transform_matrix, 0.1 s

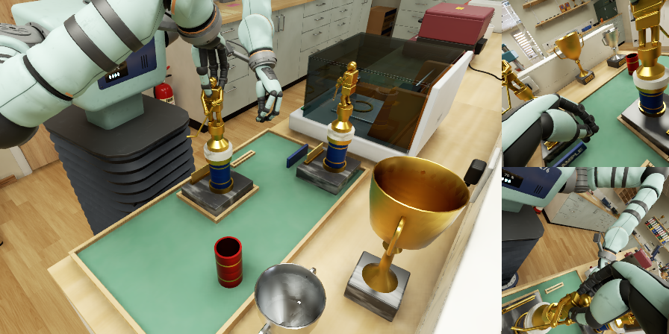R 467 -91 1133, 0 1 -100, -28 96 1, 18, tips 13 22 105, 17 52 106, 3 54 106. L 473 61 1004, -9 -33 -94, -97 26 0, 0, tips 13 -45 103, 22 -41 102, 3 -40 102. Camera 819 -492 1351, -45 66 -60, 83 56 -1
right matrix: -0.961 -0.277 0.003 0.467 -0.277 0.961 0.006 -0.091 -0.005 0.005 -1.000 1.133; gripper: 0.018; thumb: 0.013 0.022 0.105; index: 0.017 0.052 0.106; middle: 0.003 0.054 0.106
left matrix: -0.239 -0.967 -0.090 0.473 -0.908 0.255 -0.332 0.061 0.344 0.003 -0.939 1.004; gripper: 0.000; thumb: 0.013 -0.045 0.103; index: 0.022 -0.041 0.102; middle: 0.003 -0.040 0.102

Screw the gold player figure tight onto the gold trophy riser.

right matrix: -0.961 -0.276 0.003 0.467 -0.276 0.961 0.007 -0.092 -0.004 0.006 -1.000 1.133; gripper: 0.000; thumb: 0.017 0.059 0.086; index: 0.017 0.028 0.093; middle: 0.004 0.039 0.098
left thumb: 0.007 -0.038 0.104; index: 0.022 -0.041 0.103; middle: 0.003 -0.043 0.103
